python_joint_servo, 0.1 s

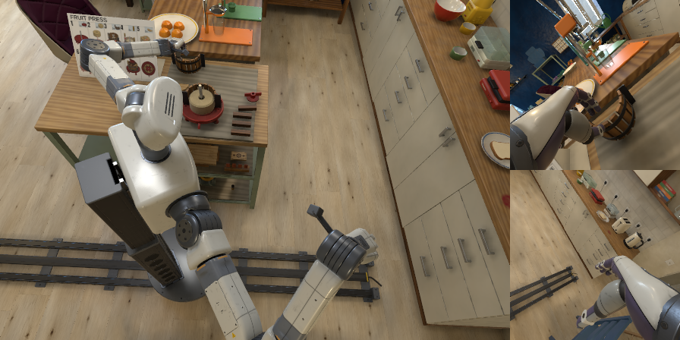R joints -45 86 94 114 94 -101 20, 375 -459 1286, 0 0 -100, 100 0 0, 96, tips 15 -12 123, 21 106 124, 4 106 125, -13 107 122, -28 104 102. L joints 78 106 -102 88 37 -28 72, 385 782 985, 20 23 -95, -63 -71 -30, 25, tips 15 -27 124, 24 -67 125, 6 -67 125, -10 -41 66, -21 -39 59. Torso joints 751. Base. Camera 20 -504 2023, 31 42 -86, 87 -48 8
right.servo_j([-0.787, 1.503, 1.636, 1.989, 1.647, -1.759, 0.357])
right.gripper.move(0.096)
right.move_thumb(0.015, -0.012, 0.123)
right.move_index(0.021, 0.106, 0.124)
right.move_middle(0.004, 0.106, 0.125)
right.move_ring(-0.013, 0.107, 0.122)
right.move_little(-0.028, 0.104, 0.102)
left.servo_j([1.370, 1.849, -1.779, 1.538, 0.643, -0.497, 1.255])
left.gripper.move(0.025)
left.move_thumb(0.015, -0.027, 0.124)
left.move_index(0.024, -0.067, 0.125)
left.move_middle(0.006, -0.067, 0.125)
left.move_ring(-0.010, -0.041, 0.066)
left.move_little(-0.021, -0.039, 0.059)
torso.move(0.751)
base.move(0.000, 0.000, 0.000)

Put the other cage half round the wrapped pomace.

left.servo_j([1.392, 1.837, -1.835, 1.511, 0.554, -0.446, 1.333])
left.move_thumb(0.014, -0.027, 0.124)
